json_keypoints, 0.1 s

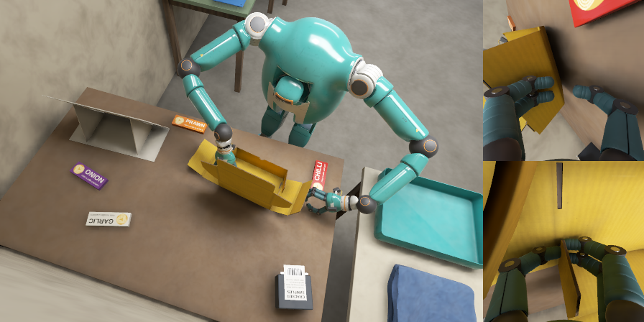R 512 -56 7, 27 26 -93, -21 96 21, 0, tips 0 -10 129, 12 6 130, -12 4 131. L 430 293 47, 28 -81 -51, 19 57 -80, 25, tips 0 22 130, 12 -21 131, -12 -20 131. Base. Camera 948 247 1146, -42 -22 -88, -56 83 5
{"right": {"points": [478.6, -87.4, 118.2, 513.6, -65.9, 5.0, 509.5, -46.8, 9.1], "thumb": [0.0, -10.1, 128.8], "index": [11.5, 5.8, 129.7], "middle": [-11.5, 3.9, 131.1]}, "left": {"points": [395.9, 390.3, 107.7, 434.1, 305.5, 28.7, 425.4, 280.0, 64.7], "thumb": [0.0, 21.5, 129.5], "index": [11.5, -20.6, 130.7], "middle": [-11.5, -20.4, 131.0]}, "base": [0.0, 0.0, 0.000]}

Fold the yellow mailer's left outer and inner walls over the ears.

{"right": {"points": [473.1, -89.3, 106.3, 513.4, -67.5, -5.1, 509.1, -47.9, -0.9], "thumb": [0.0, -1.9, 124.4], "index": [11.5, -1.0, 126.5], "middle": [-11.5, -2.6, 126.7]}, "left": {"points": [395.6, 389.1, 105.5, 433.9, 304.5, 26.2, 425.3, 278.8, 62.3], "thumb": [0.0, 21.2, 129.3], "index": [11.5, -21.4, 130.6], "middle": [-11.5, -20.3, 131.1]}, "base": [0.0, 0.1, 0.000]}
